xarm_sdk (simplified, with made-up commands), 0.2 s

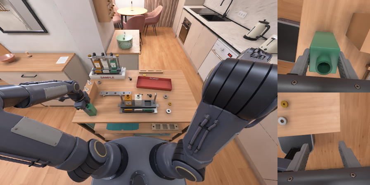R 351 -419 260, 0 0 -100, 0 -100 0, 56. L 361 359 95, 0 0 -100, 99 15 0, 49. Base. Head 0 53. Camera 47 0 684, 61 0 -80, 0 -100 0
right.set_servo_cartesian([350.9, -418.9, 260.5, -180.0, 0.1, 0.1])
right.set_gripper_position(430)
left.set_servo_cartesian([360.8, 358.7, 94.9, 179.8, 0.2, 98.6])
left.set_gripper_position(378)
base.move(0.0, 0.0, 0.0)
head.move(0.0, 52.6)

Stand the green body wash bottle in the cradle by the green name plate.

right.set_servo_cartesian([351.1, -418.6, 260.5, -179.9, 0.1, 0.1])
left.set_servo_cartesian([354.9, 346.3, 109.1, 180.3, 0.1, 103.1])
left.set_gripper_position(344)
head.move(0.1, 52.6)
